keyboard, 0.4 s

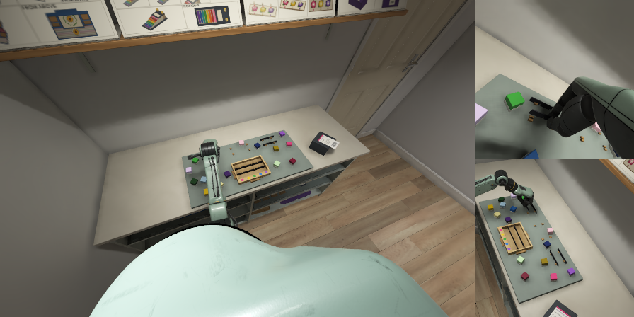R -167 752 601, -1 99 11, -14 -11 98, 0, tips 20 44 148, 23 60 150, 8 53 80, -14 48 72. Base. Camera 826, 0 79 61, 100 0 0

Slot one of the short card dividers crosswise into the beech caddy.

> d24 r6 s11 e13 middle 0 1 -2 ring 0 1 -3
